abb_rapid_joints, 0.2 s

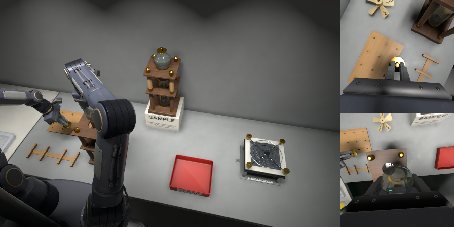R joints -24 28 19 86 -24 83 49, 412 -16 1176, 0 -1 -100, -1 -100 1, 81. L joints 24 36 7 99 -5 38 -84, 488 272 932, 12 -32 -94, -93 -36 0, 13. Torso joints 586. Base. Camera -118 -473 1887, 63 15 -77, 21 -98 -2
T_ROB_R: MoveAbsJ [-23.7,27.6,19.1,85.9,-23.9,83.0,48.5], vmax, fine, tool0;
T_ROB_R: g_MoveTo 81.3;
T_ROB_L: MoveAbsJ [23.6,35.9,7.4,99.2,-5.4,38.0,-84.0], vmax, fine, tool0;
T_ROB_L: g_MoveTo 12.7;
Set_torso [585.5];
Set_base [0.0,0.0,0.0];

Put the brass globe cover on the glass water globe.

T_ROB_R: MoveAbsJ [-26.4,31.3,19.1,84.8,-24.5,81.1,51.8], vmax, fine, tool0;
T_ROB_R: g_MoveTo 71.2;
T_ROB_L: MoveAbsJ [23.6,35.9,7.5,99.2,-5.4,38.0,-84.0], vmax, fine, tool0;
T_ROB_L: g_MoveTo 0.0;
Set_base [0.2,-0.1,0.0];
